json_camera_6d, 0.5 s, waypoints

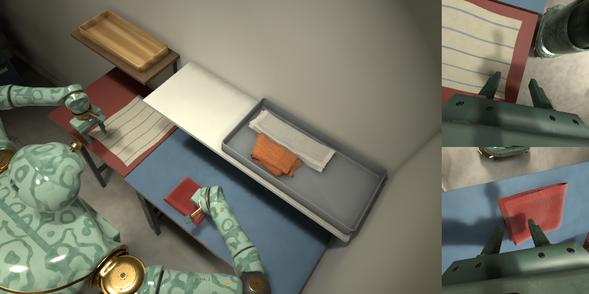R -65 224 1181, -19 31 93, -78 -62 5, 52. L -492 -44 1279, 6 62 78, -62 64 -46, 60. Base. Camera 1960, 5 -54 -84
{"right": {"position": [-0.065, 0.224, 1.181], "rotation": [-0.596, 0.716, -0.363, -0.780, -0.624, 0.047], "gripper": 0.052}, "left": {"position": [-0.492, -0.044, 1.279], "rotation": [0.783, 0.454, -0.424, -0.618, 0.639, -0.458], "gripper": 0.060}, "base": [0.000, 0.000, 0.000]}

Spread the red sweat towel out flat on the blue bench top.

{"right": {"position": [-0.070, 0.247, 1.212], "rotation": [-0.627, 0.694, -0.353, -0.757, -0.651, 0.065], "gripper": 0.052}, "left": {"position": [-0.492, -0.044, 1.279], "rotation": [0.784, 0.454, -0.424, -0.618, 0.639, -0.458], "gripper": 0.060}, "base": [0.000, 0.000, 0.000]}
